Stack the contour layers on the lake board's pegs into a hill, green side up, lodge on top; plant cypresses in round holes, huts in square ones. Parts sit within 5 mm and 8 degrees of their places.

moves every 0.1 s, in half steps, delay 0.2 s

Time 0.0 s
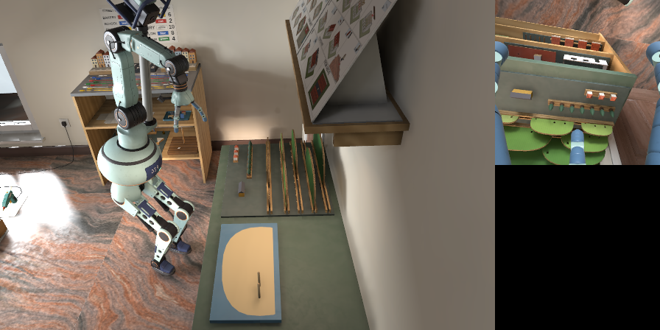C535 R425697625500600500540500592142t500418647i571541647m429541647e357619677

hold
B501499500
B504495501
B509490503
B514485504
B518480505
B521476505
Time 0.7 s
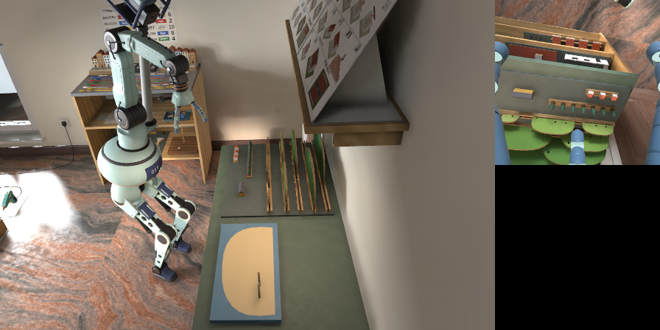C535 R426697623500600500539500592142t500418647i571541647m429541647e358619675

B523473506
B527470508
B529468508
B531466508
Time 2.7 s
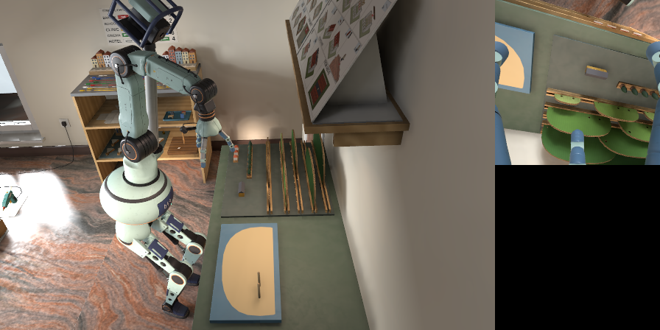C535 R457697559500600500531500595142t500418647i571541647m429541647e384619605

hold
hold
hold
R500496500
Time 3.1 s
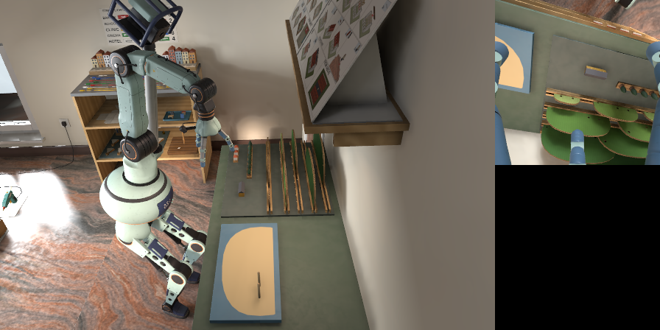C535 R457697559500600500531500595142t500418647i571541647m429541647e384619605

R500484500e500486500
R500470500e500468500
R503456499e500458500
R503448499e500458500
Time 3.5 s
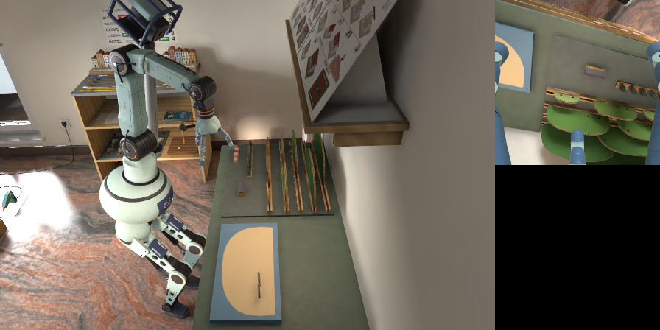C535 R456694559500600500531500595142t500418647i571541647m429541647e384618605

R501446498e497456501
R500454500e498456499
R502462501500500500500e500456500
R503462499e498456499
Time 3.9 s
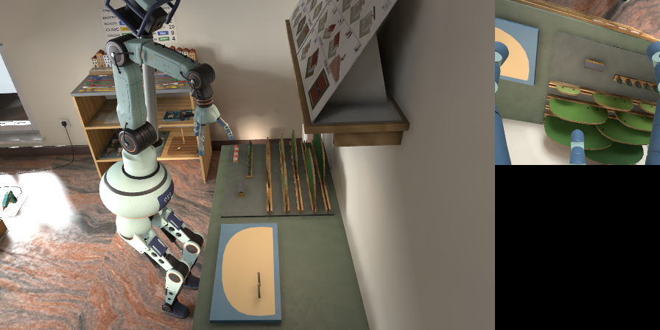C535 R457683559500600500531500595142t500418647i571541647m429541647e384609605

R501460498e498454499
R500460500500500500500e498454499
R500464500e498454499
R500478500e501456498
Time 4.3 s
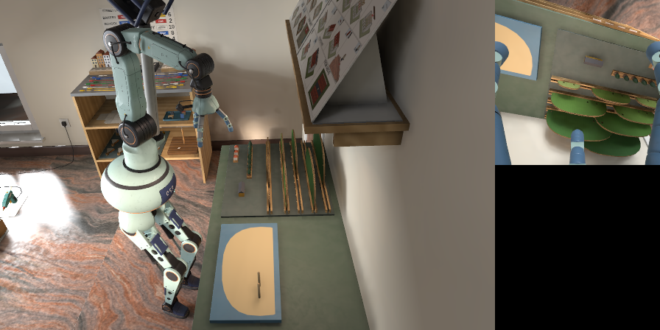C535 R457674559500600500531500595142t500418647i571541647m429541647e384599605

R497494501e502472497
R497502501501500503500
hold
hold
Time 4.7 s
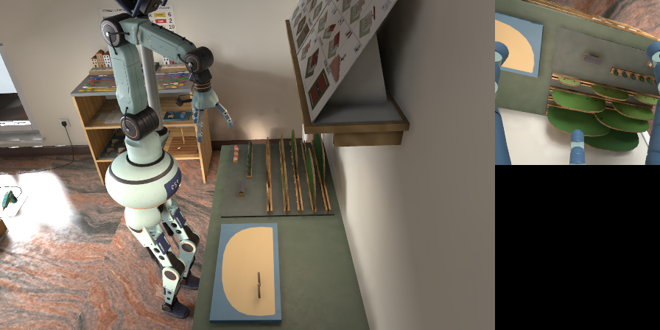C535 R457670559500600500531500595142t500418647i571541647m429541647e384590604

hold
R519504507501504498500
R535510516503508499500t500505500i495497500m505497500
R553516532506514501500t500512500i490494500m510494500
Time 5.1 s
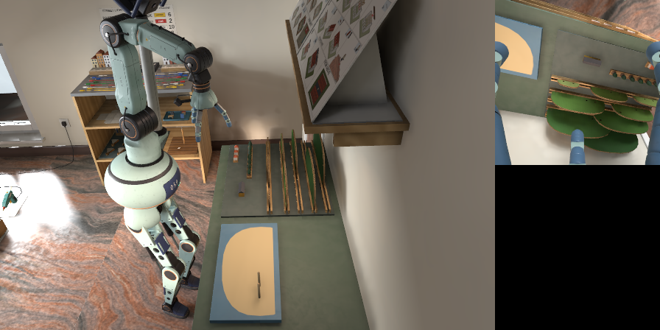C535 R456670559500600500531500595142t500418647i571541647m429541647e384591604

R571520544509522501500i490494500m510494500
R583524552510524499500t500510499i491495499m509495499
R587526554513524498500t500506500i491495500m509495500
R586526555513526498500t500505500i490495500m510495500
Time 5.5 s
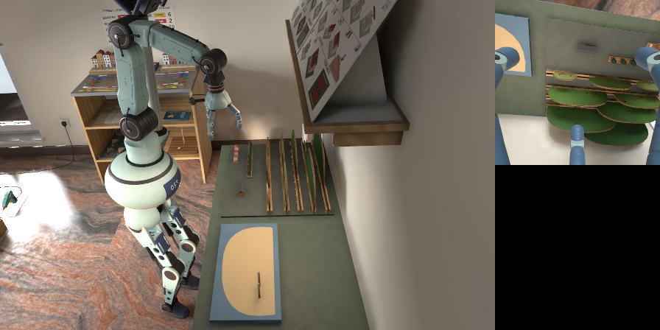C535 R470674567499600505543496590124t500429647i561535647m439535647e391592600

R588526556510526499500t500505500i490494500m510494500
R588526556510526499500t500507500i490494500m510494500
R587526554513526498500t500508500i490494500m510494500
R589528557513528498500t500508500i490494500m510494500
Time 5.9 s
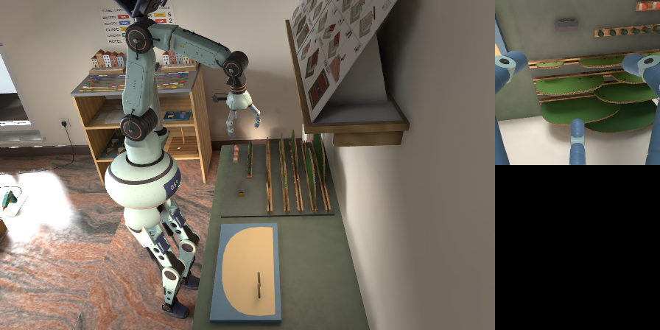C535 R489680579500599512559490580102t500437647i549529647m451529647e406595596

R589528557510528499500t500508500i490494500m510494500
R588526556510526499500t500509500i490494500m510494500
R588526556511526497500t500509500i489494500m511494500
R588526556511526497500t500511500i489494500m511494500
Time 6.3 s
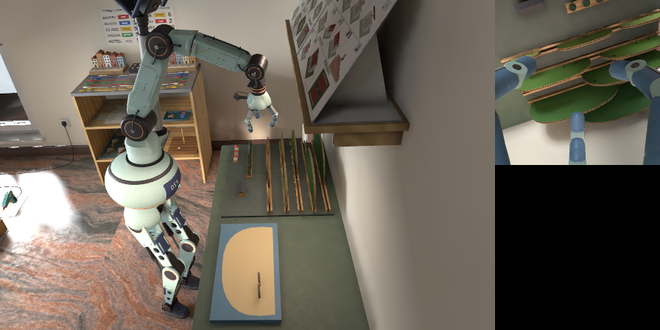C535 R508686592503598519574485565078t500447647i538522647m462522647e422601596

R586524555510526499500t500512500i489494500m511494500
R586526558510528499500t500512500i489494500m511494500
R588526559511528497500t500512500i493496500m507496500
R588524556511528497500t500512500i495497500m505497500
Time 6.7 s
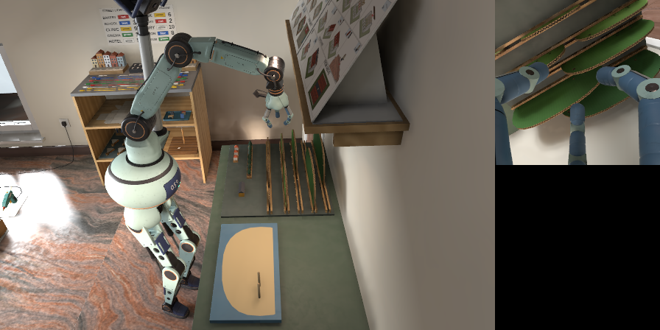C535 R528692605508597525586481548050t500460647i526515647m474515647e437610597

R588526559511528497500t500512500i496498500m504498500
R586528558511528497500t500503499i495497498m505497498
R586530558511528497500t500510495i484491492m516491492
R586534555513530498500t500503499i496498498m504498498
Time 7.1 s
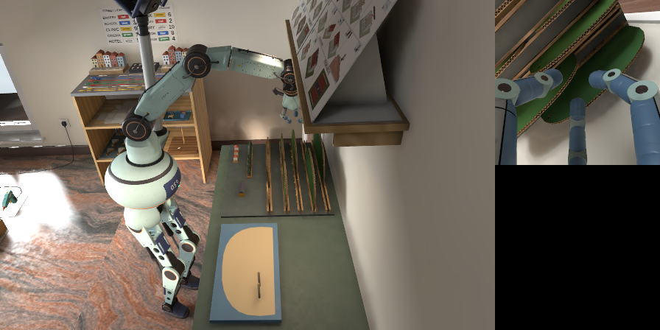C535 R547698618513595530594478527030t500475647i519511647m481511647e451622601

R582538553513532498500t500512496i488493494m512493494
R575546549513532498500t500517493i483490489m517490489
R563548542510530499500t500498501i504502502m496502502
R547540530507524500500t500493505i512507506m488507506
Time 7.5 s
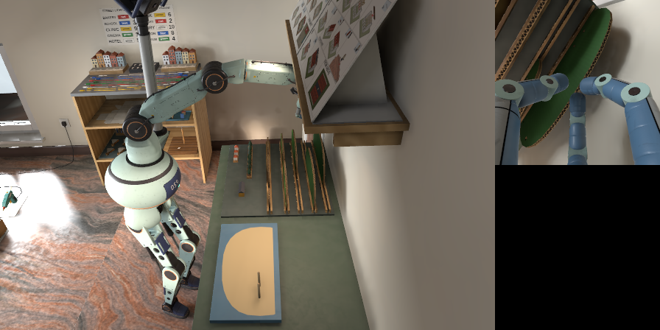C535 R565706630520592533597477504007t500483643i508505642m492505642e464641606

R529528517505516499500
R515514506504508498500
Ri503502501m497502501
hold
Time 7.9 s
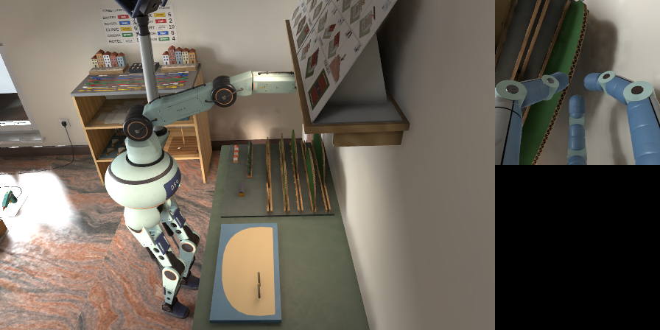C535 R574714636525590534597478488022t500480646i516509646m484509646e471658610

R501500498
hold
R500506496
R502516492502500501500
R503524490
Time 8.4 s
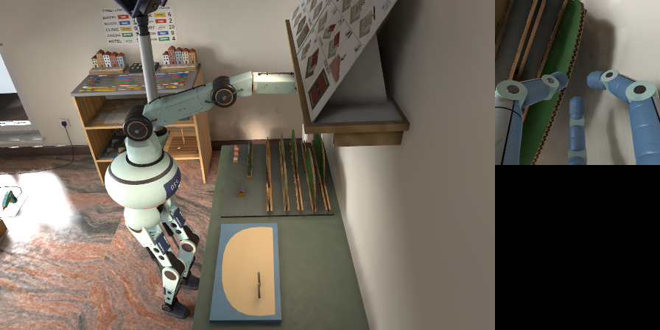C535 R574714636526590535596477487024t500480647i518510646m482510646e471658610

R502530492
R502530497
R501528498
R500524500
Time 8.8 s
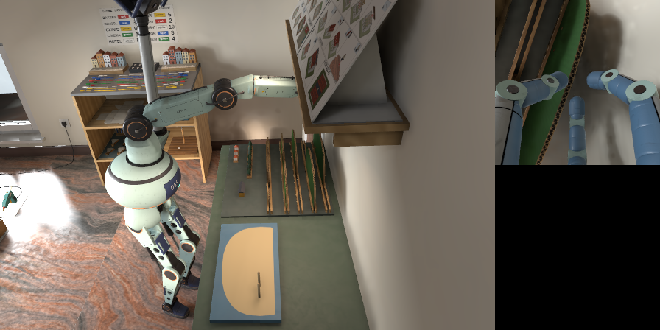C535 R574719634526590535597478487024t500480647i518510646m482510646e471660609

R500518500
hold
hold
Rt500506500i496498500m504498500
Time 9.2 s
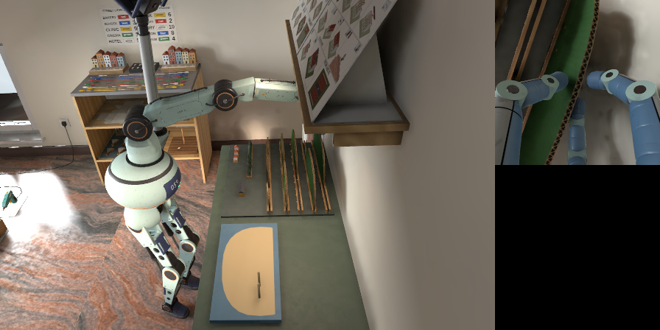C535 R575724634526590535597478487024t500480647i518510646m482510646e472661609

hold
Rt500506500i496498500m504498500
Rt500506500i495498500m505498500
Rt500506500i496498500m504498500
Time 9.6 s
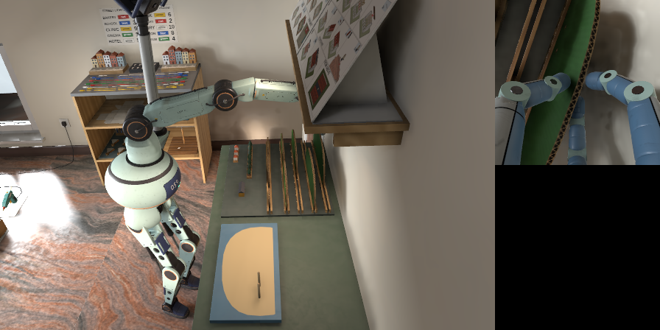C535 R575724634526590535597478487018t500484647i516509647m484509647e472661609

Rt500500499i495497500m505497500
Rt500499499i495496499m505496499
Ri494496499m506496499
Ri494496499m506496499
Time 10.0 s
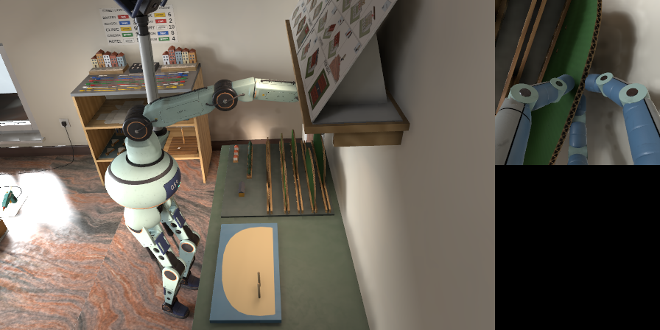C535 R575724634526590535597478487012t500487648i512508648m488508648e472661609

Rm505496499
Rt500503499i498498499m502498499
Rt500513494i487491490m513491490
Rt500523487i475485479m525485479
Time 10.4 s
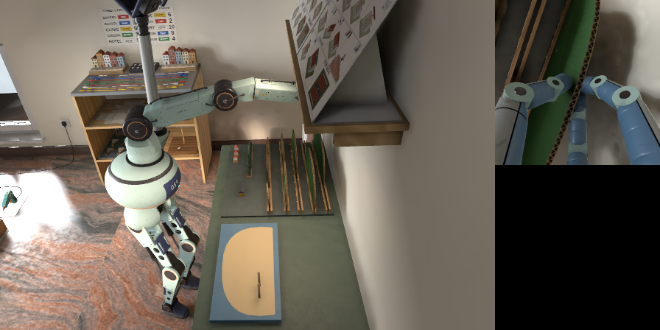C535 R575724634526590535597478487004t500486647i506505646m494505646e472661609

Rt500528482i469481471m531481471
R500500500
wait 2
R500492500
R500480500
R497460501500500496500
R493440500500500493500
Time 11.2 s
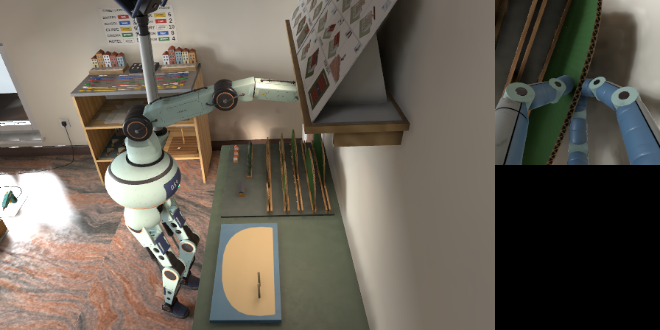C535 R574723634525590535597478487002t500487646i505505646m495505646e472661609

R486416501499500490500
R481404500500500488500
R477394500499502486500
R473396498500502484500
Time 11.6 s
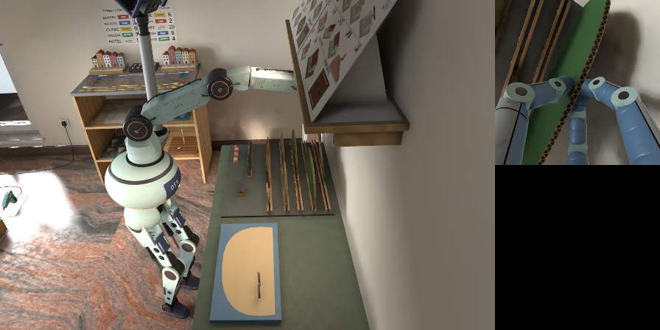C535 R573709634531588535595472487001t500487646i505504645m495504646e468649608

R471414494502504485500
R469428486504510486500
R461446472505518487500
R450454459508524486500
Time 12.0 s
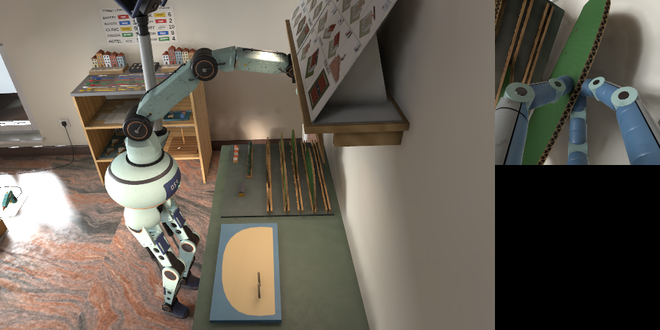C535 R567688633542584535591461484001t500487646i505504645m495504645e456628607

R440456441511528490500
R437458430512530495500
R437462421514530499500
R439470418518530501500
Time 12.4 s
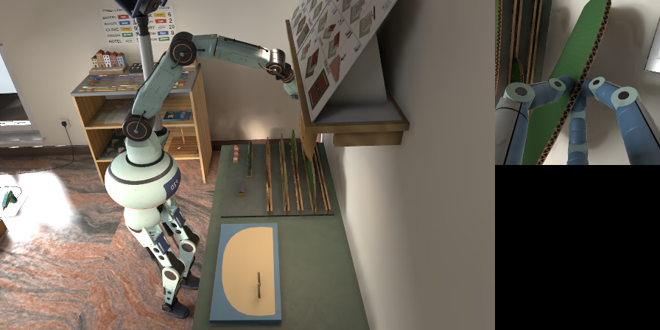C535 R556677622556577531582455464001t500487646i505504645m495504645e439611604

R441480414521530503500
R445486412523528504500
R450494412525526505500
R451502413525526505500
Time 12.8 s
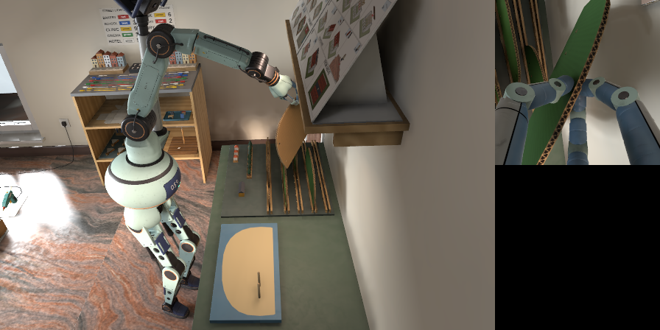C535 R542671604563573529571463440001t500487646i505504645m495504645e422601598

R454508412526526506500
R454510412527526505500
R458514415527524505500
R459518416528524503500
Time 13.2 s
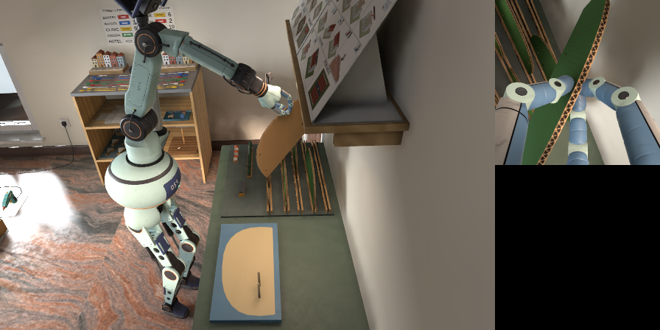C535 R532671585566569530558479421001t500487646i505504645m495504645e414598594

R460522418528524503500
R460524418530524501500
R460528418530524501500
R461528421528522500500
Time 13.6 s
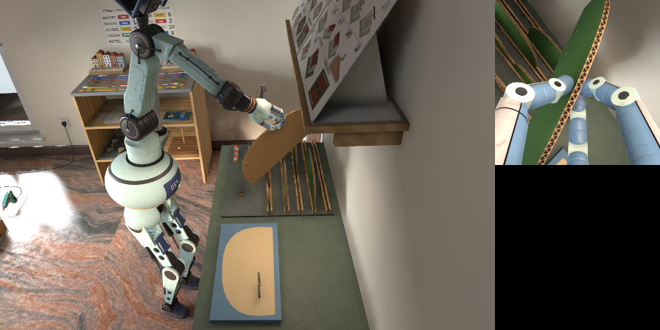C535 R522675566571563532542499409001t500487646i505504645m495504645e412597588

R459530420529522498500
R459532420530524497500
R461532424530524497500
R461532424530524497500
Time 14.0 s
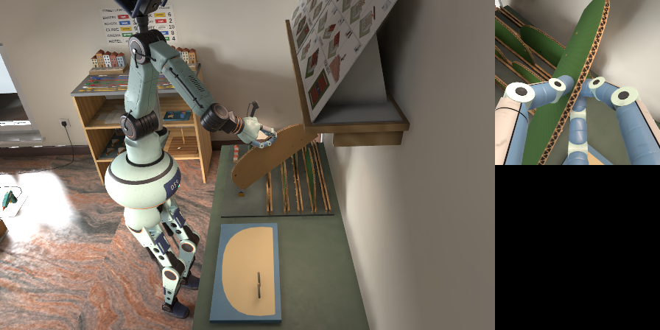C535 R514681548577554533526520406001t500487646i505504645m495504645e412600580

R463534425530522497500
R461536424528524496500
R460536425528524496500
R462534431529524494500i471482473
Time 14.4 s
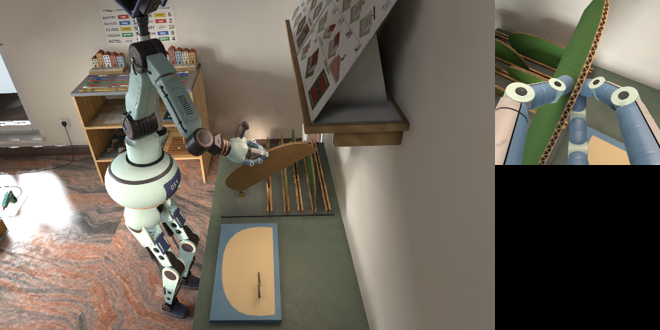C535 R504689529585543529508544410001t500487646i505504645m495504645e414605566

R463536429527524493500
R463538429527524493500
R462538431529524494500
R462538431527526493500
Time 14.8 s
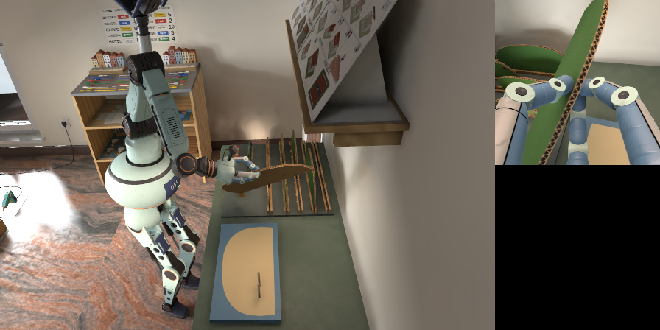C535 R497696515591535522497560420001t500487646i505504645m495504645e413610557

R463538434527526493500
R463540434528524491500
R464542435527524490500
R465542437526526492500
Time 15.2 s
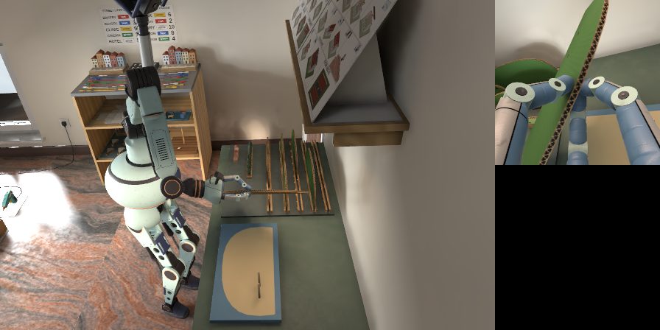C535 R488704500596526511487576437001t500487646i505504645m495504645e411618545

R466542440527526493500
R466542443527526490500
R468544444527526490500m529482473
R470546445527526490500
